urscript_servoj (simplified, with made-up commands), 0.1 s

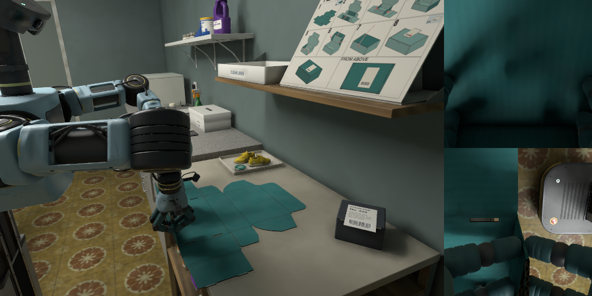R joints 98 33 -120 119 -97 65 85, 363 -94 922, 0 0 -100, -100 -1 0, 0, tips 19 -4 107, 19 12 108, -19 12 106, -19 -10 105. L joints 99 18 -125 105 -89 56 -6, 397 50 895, 0 0 -100, 1 -100 0, 112, tips 18 66 131, 19 -66 131, -19 -66 131, -19 66 131. Torso joints 768. Base. Camera 257 -784 1403, 33 88 -33, 93 -37 -4
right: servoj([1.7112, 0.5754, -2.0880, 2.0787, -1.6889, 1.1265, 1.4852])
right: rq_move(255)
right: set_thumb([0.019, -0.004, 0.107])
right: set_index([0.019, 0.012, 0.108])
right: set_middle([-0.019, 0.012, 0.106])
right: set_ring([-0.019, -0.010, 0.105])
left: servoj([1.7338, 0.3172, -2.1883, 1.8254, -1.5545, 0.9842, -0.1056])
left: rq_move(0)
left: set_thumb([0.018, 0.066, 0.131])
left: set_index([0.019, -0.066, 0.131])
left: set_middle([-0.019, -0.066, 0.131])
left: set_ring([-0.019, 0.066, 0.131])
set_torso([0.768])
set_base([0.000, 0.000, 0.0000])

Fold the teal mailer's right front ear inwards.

right: servoj([1.7103, 0.5713, -2.0863, 2.0735, -1.6849, 1.1282, 1.4860])
right: rq_move(231)
right: set_thumb([0.019, -0.013, 0.107])
right: set_index([0.019, 0.018, 0.108])
right: set_middle([-0.019, 0.019, 0.106])
right: set_ring([-0.019, -0.018, 0.106])
left: servoj([1.7240, 0.3152, -2.1940, 1.8198, -1.5606, 0.9758, -0.1061])
left: rq_move(24)
left: set_thumb([0.018, 0.064, 0.131])
left: set_index([0.019, -0.061, 0.133])
left: set_middle([-0.019, -0.067, 0.131])
left: set_ring([-0.019, 0.067, 0.132])
set_base([0.000, 0.000, 0.0001])
